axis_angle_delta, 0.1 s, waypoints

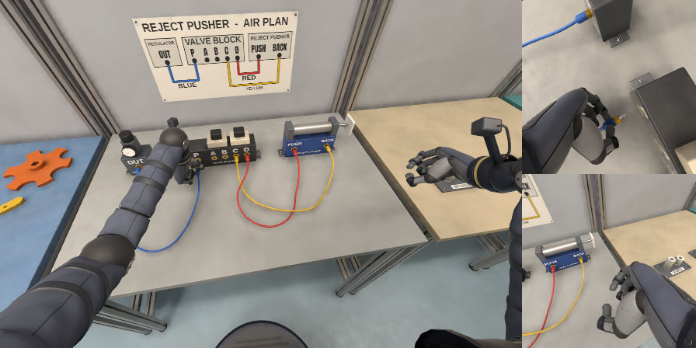R 438 -382 237, 28 52 -81, 82 -57 -9, 14, tips 17 27 106, 17 68 108, 6 43 74, -10 40 66, -21 39 60. L 658 180 35, 31 -53 -79, 8 -82 57, 2, tips 18 -34 106, 18 -57 108, 7 -45 62, -10 -43 55, -22 -42 51. Base. Head -5 49. Camera 128 -6 630, 65 -5 -76, -8 -100 0

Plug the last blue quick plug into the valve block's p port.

right position: -0.1 -0.1 0.0; gripper: 1.4; thumb: 0.0 0.0 0.0; index: 0.0 0.0 0.0; middle: 0.0 0.0 -0.1; ring: 0.0 0.0 0.0; little: 0.0 0.0 0.0
left position: 0.9 0.0 0.2; rotation: -0.06 0.77 -0.63 3.9; gripper: 0.0; thumb: 0.0 -1.0 -0.6; index: 0.2 1.0 -0.6; middle: 0.0 0.1 0.1; ring: 0.0 0.0 0.0; little: 0.0 0.0 0.0
base: 0.0 0.0 -0.1
head: -0.2 0.0
